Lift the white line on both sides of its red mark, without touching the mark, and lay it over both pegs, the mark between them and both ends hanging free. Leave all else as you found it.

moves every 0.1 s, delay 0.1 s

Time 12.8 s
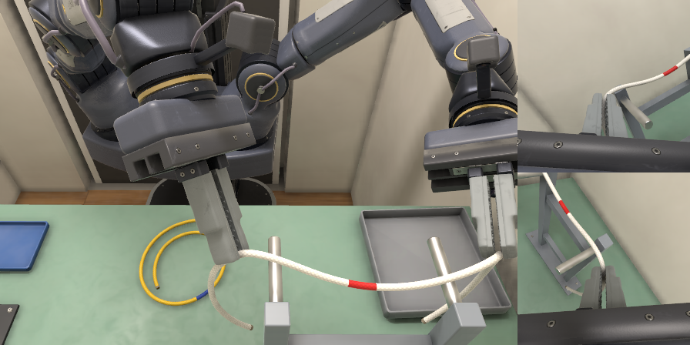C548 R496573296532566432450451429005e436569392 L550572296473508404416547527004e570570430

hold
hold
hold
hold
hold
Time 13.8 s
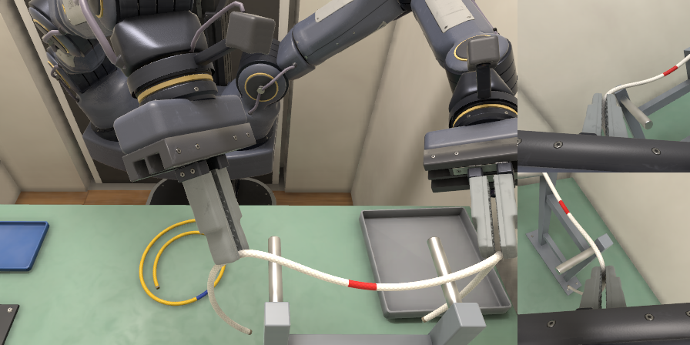C548 R496573296532566432450451429005e436569392 L550572296473508404416547527004e570570430

hold
hold
hold
hold
hold
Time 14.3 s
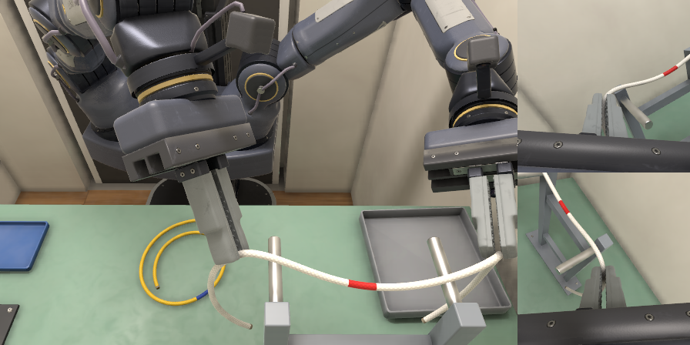C548 R496573296532566432450451429005e436569392 L550572296473508404416547527004e570570430

hold
hold
hold
hold
hold
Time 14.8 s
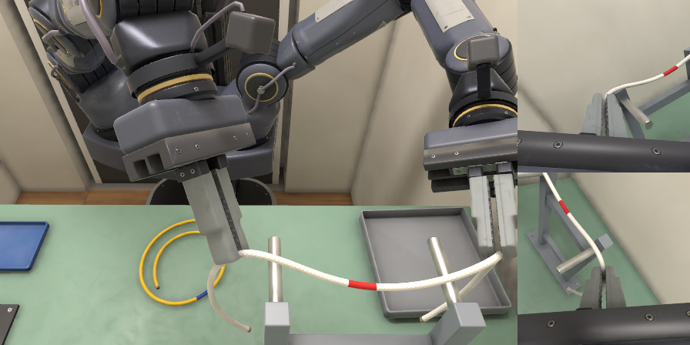C548 R496573296532566432450451429005e436569392 L550572296473508404416547527004e570570430

hold
hold
hold
hold
hold
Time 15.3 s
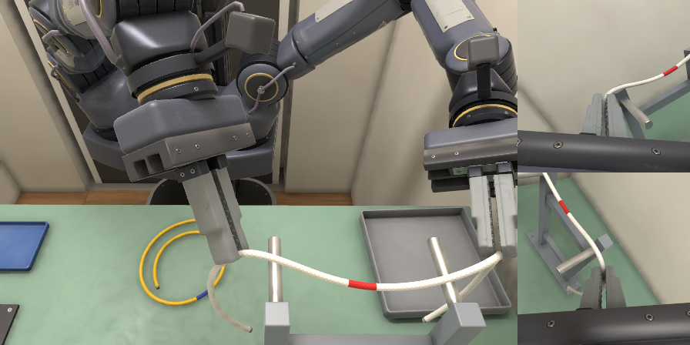C548 R496573296532566432450451429005e436569392 L550572296473508404416547527004e570570430

hold
hold
hold
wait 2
R499500502 L499500501
R499503502499499500500 L499505501
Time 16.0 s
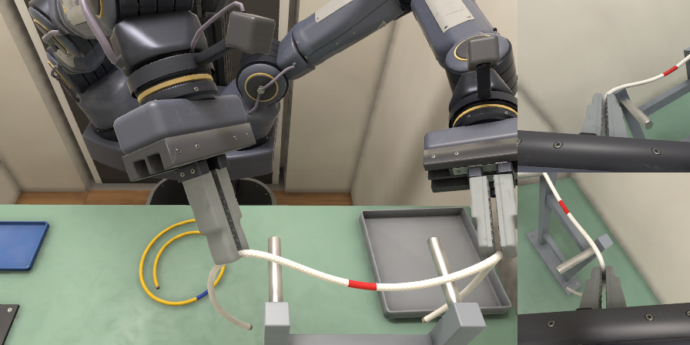C548 R496573296532566432450451429005e436569392 L550572296473508404416547527004e570570430

R499507501 L499510502
R499510501 L499514502500501501500
R499512501 L499516502
R499513501 L499516501
R499512500e491500498 L499516502
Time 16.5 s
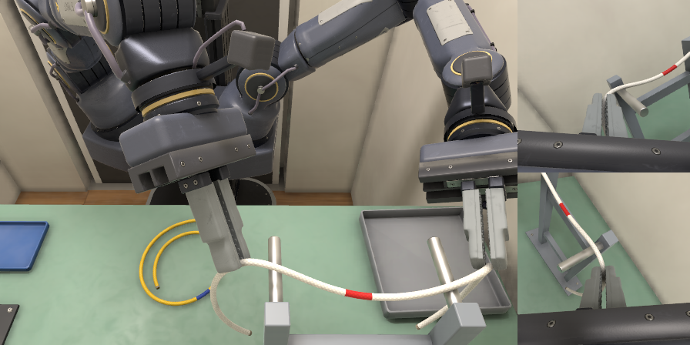C548 R497577295532566432450451429005e432565393 L550577296472508404416546528004e573574430

R499509501e493500497 L499513502
R499506501e496500498 L499509502
R499503502e499500500 L498503501
Re500501500 L499501501
hold
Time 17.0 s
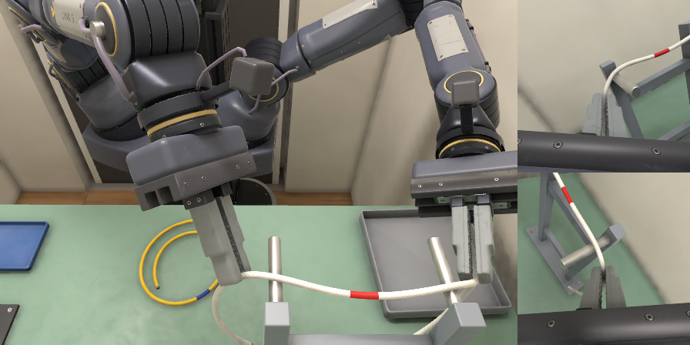C548 R497582295532566432450451429005e428564393 L550583296472508404416546528004e576578430

hold
hold
R499499501500500499537 L499498501500500500540
L499498501500500500540
L499499501500500500540
L499499502499500500540
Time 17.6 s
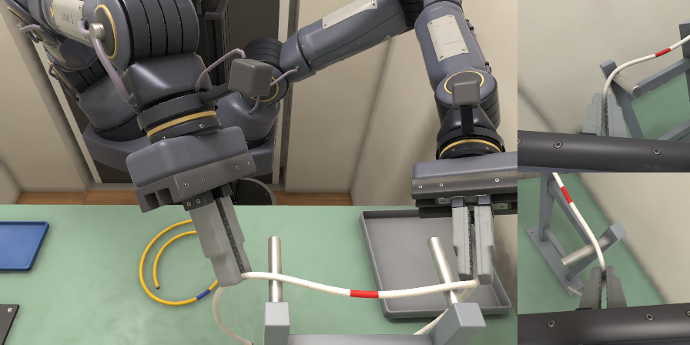C548 R497582295533566432450451429012e428564393 L550583296472508404416546528004e576578430

L499499502499500500540
L499499501500500500535
hold
hold
hold
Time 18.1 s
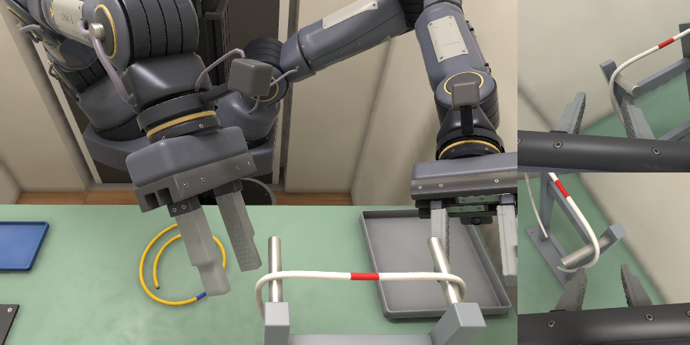C548 R497582295533566432450451429042e428564393 L550583296472508404416546528044e576578430

hold
R498498502
R497495505 L497500502
R495490511 L495501504
R494484521 L495501511
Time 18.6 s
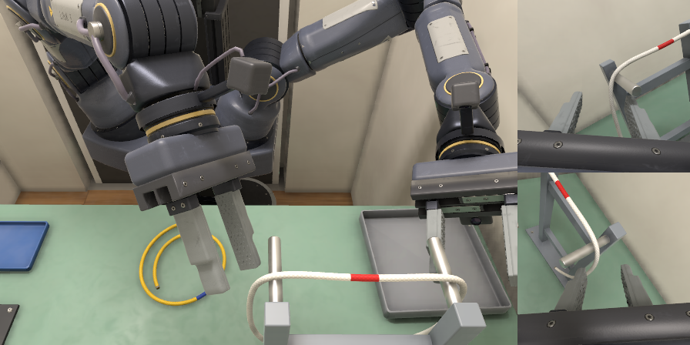C548 R496582296533566432450451429042e428564393 L550584296472508404416546528052e576578430

R494480529 L497500519
R495480535 L500499529
R497483537 L503498535
R498487536 L504497538
R499489534 L503497539
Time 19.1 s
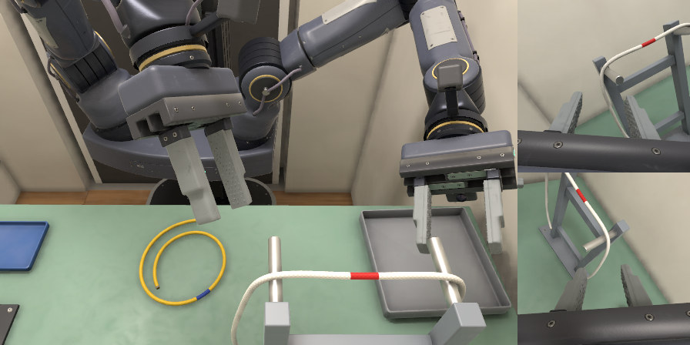C548 R494573309533565432450451429042e421554403 L550584306473508404416546528052e576578440

R498490532 L503497540
R498491531 L502497539
R498493525 L501497532
R499495518 L500498523
R499498510 L500499513
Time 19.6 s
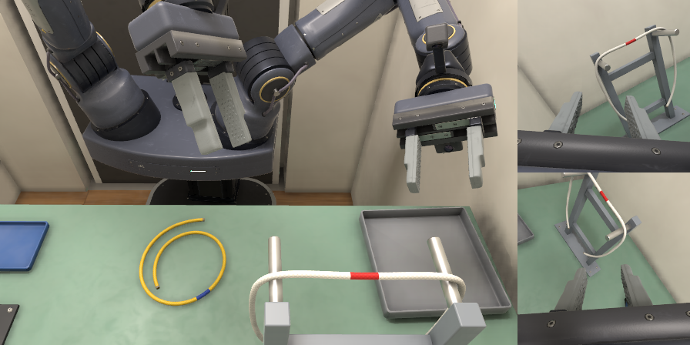C548 R494569325533565432450451429042e415547413 L552583325473508404416546528052e574580459

hold
hold
R499499501
hold
hold
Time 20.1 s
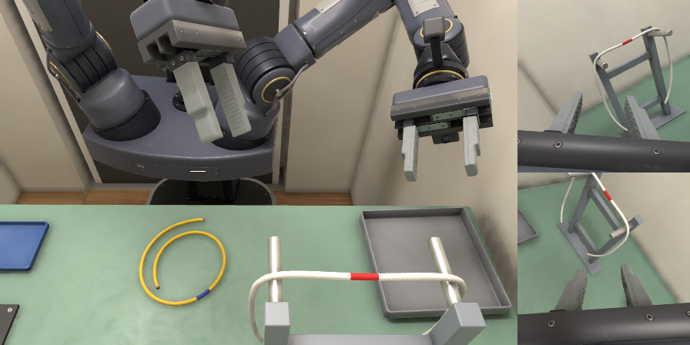C548 R494568327533566432450451429042e415546415 L552583328472508404416546528052e574581462

hold
hold
hold
R499499502
hold
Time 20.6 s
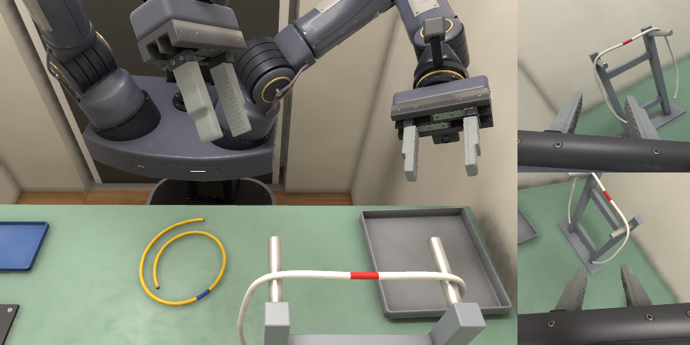C548 R494568327533566432450451429042e415546415 L552583328472508404416546528052e574581462

hold
hold
hold
hold
hold
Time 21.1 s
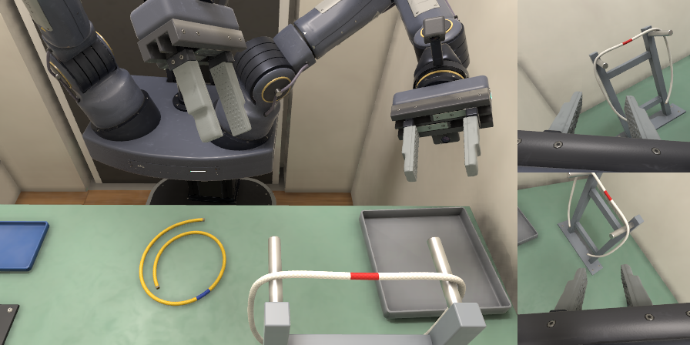C548 R494568327533566432450451429042e415546415 L552583328472508404416546528052e574581462

hold
hold
hold
hold
hold
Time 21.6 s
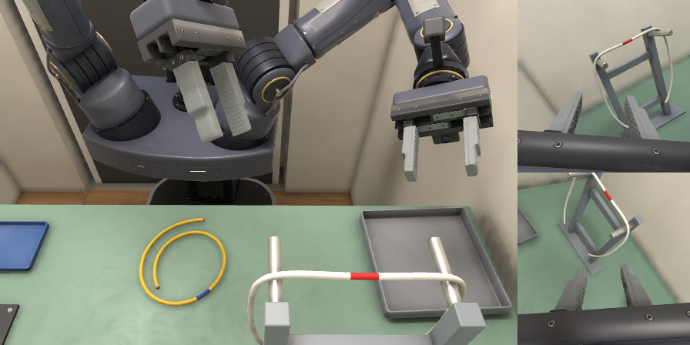C548 R494568327533566432450451429042e415546415 L552583328472508404416546528052e574581462

hold
R499499501
hold
hold
hold
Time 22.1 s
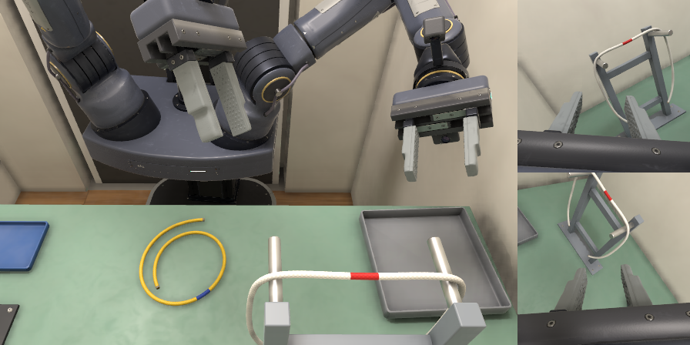C548 R494568327533566432450451429042e415546415 L552583328472508404416546528052e574581462

done
